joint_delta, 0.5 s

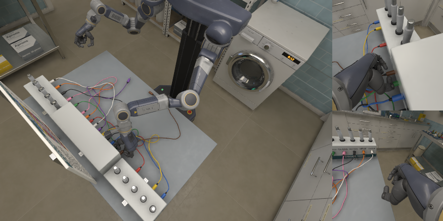R joints 87 38 -52 114 44 -88 33, 442 -400 130, 24 35 -91, 82 -58 0, 10, tips 17 29 107, 17 65 108, 7 44 74, -10 41 66, -21 39 60. L joints 13 72 -69 44 33 -88 134, 702 205 57, 42 -20 -89, 9 -96 26, 13, tips 18 -26 106, 18 -65 108, 6 -44 74, -10 -41 64, -22 -39 59. Torso joints 578. Base. Camera 804 471 982, -41 -26 -88, -68 73 10

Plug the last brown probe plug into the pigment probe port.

R500501501500501499501501t499500500i500500500m500500500r500500500l500500500 L630463444798496433454498t500498500i500500500m499500500r500501501l500500500 B500500500
